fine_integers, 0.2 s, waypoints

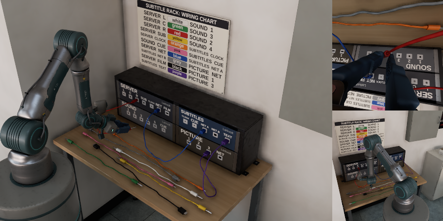R 594 -55 96, 77 -34 -53, 49 86 15, 12. Base. Camera -738 -980 1170, 76 40 -52, 46 -89 -1
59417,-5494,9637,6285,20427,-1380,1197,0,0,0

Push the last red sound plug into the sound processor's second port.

67051,1373,7238,3030,21168,524,815,41,-54,1
